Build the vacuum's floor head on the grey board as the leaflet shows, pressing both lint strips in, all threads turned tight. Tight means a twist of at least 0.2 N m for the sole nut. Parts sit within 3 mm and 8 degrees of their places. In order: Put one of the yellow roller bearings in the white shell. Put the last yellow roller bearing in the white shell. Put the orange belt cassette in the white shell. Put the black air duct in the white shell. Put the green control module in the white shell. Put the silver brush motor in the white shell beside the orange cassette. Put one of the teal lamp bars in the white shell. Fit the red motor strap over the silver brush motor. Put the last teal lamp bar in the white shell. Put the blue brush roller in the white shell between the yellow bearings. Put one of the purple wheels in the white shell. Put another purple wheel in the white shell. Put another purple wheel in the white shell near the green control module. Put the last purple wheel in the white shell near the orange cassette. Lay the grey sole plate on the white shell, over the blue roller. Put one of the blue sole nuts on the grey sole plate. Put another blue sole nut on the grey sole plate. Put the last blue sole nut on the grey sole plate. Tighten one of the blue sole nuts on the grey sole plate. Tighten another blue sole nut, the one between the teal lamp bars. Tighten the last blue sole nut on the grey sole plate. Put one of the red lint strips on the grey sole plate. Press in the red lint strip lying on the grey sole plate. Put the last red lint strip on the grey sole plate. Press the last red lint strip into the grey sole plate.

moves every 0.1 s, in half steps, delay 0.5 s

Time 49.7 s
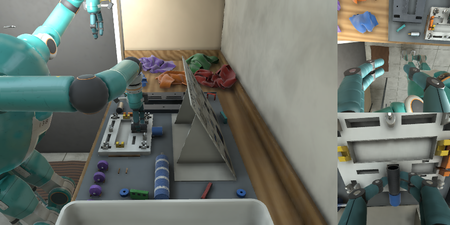C529 R472637471504600501497499600022t500480645i512519646m488519646e453570398 L422570555500600500503500400042t500530645i512471646m488471646e379548604

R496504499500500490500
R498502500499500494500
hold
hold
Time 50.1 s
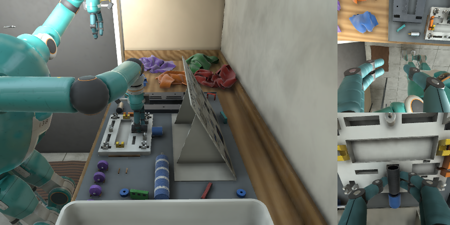C529 R472638472504600501497499600022t500480645i512519646m488519646e453571399 L422570555500600500503500400042t500530645i512471646m488471646e379548604

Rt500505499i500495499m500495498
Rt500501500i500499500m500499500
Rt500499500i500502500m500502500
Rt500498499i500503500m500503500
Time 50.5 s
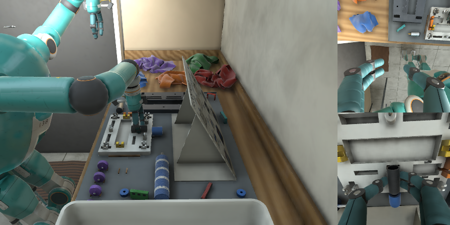C529 R472638471510600501497499600022t500480645i512519646m488519646e452571398 L422570555500600500503500400042t500530645i512471646m488471646e379548604

Rt500497499i500504500m500504500
hold
Ri500504501
Ri500504501
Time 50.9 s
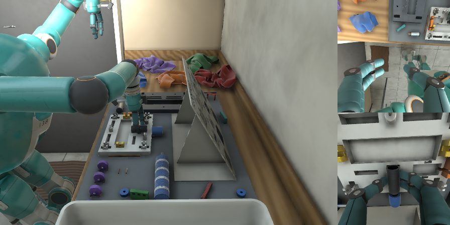C529 R472638471510600501497499600023t500479645i512519646m488519646e452571398 L422570555500600500503500400042t500530645i512471646m488471646e379548604

Ri500505501
hold
R500498500
R500494500i500504501
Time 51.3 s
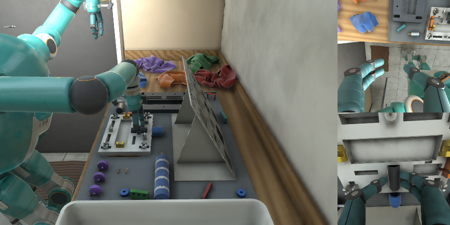C529 R472639471510600501497499600029t500476645i512521646m488523646e452571398 L422570555500600500503500400042t500530645i512471646m488471646e379548604

R500488500i500502501
R500484500t500499501i500499500m500501500
R500486500
hold
hold
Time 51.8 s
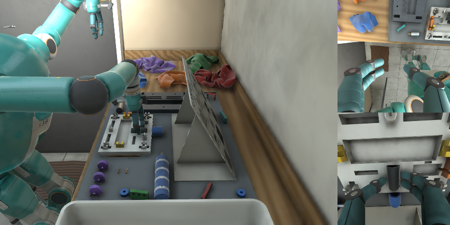C529 R472638471510600501497499600032t500475645i512524646m488524646e452571398 L422570555500600500503500400042t500530645i512471646m488471646e379548604

hold
R501480496t500505500i500495500m500495500
R501462488500502500500
R503458456502504500500i500495500e487470458
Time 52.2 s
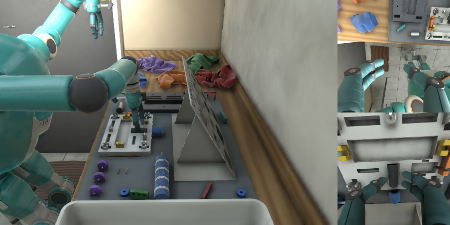C529 R472636471510599501497499600033t500475645i512526647m488524646e452569398 L422570555500600500503500400042t500530645i512471646m488471646e379548604

R507466420502506502500t500504499i500497499e476472429
R508478395499508504500t500501500i500499500m500500501
R510488388499508506500m500499500
R508496385499508506500
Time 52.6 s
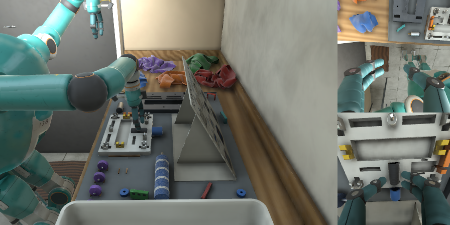C529 R472632471510599501497499600029t500477646i512523647m488522646e452568397 L422570555500600500503500400042t500530645i512471646m488471646e379548604

R508500385499508504500t500499500
R508500385499508504500e447494423
R510500386499508506500e447492433
R510500386499508506500e446496439
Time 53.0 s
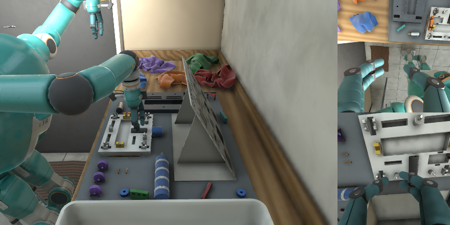C529 R474626453508600501502499600023t500480645i512520646m488520647e448563383 L422570555500600500503500400042t500530645i512471646m488471646e379548604

R510502386499508504500e444492445
R509504391499508504500
R507508399499506504500
R506514415499506504500
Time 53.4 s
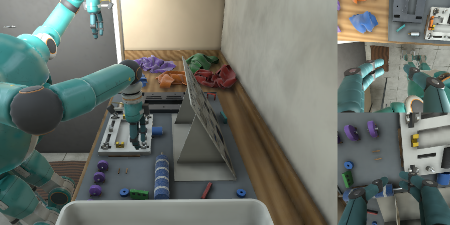C529 R476626427505600500508499600023t500479645i512520647m488519647e437563364 L422570555500600500503500400042t500530645i512471646m488471646e379548604

R506518434
R505524460500502502500
R502526480500502500500
R500520492
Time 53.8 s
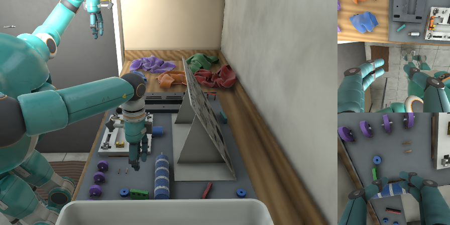C529 R479626403502600500514500599023t500479645i512520647m488519647e426561352 L422570555500600500503500400042t500530645i512471646m488471646e379548604

R498510498
R500504502
hold
hold
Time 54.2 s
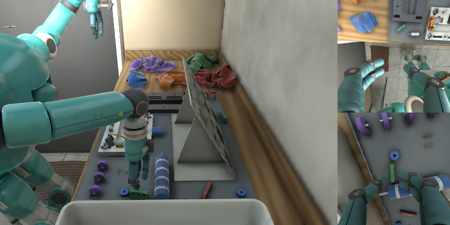C529 R480631391500600500517500599023t500479645i512520647m488519647e420563347 L422570555500600500503500400042t500530645i512471646m488471646e379548604

hold
R500514502
R500530502
R500532502
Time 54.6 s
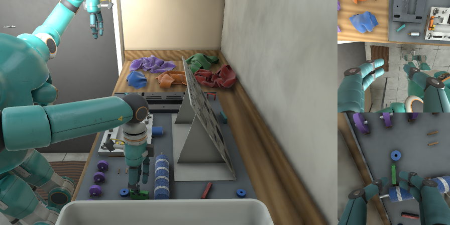C529 R480633390500600500517500599023t500479645i512520647m488519647e420564347 L422570555500600500503500400042t500530645i512471646m488471646e379548604

R500526500
R498514500
hold
hold
hold
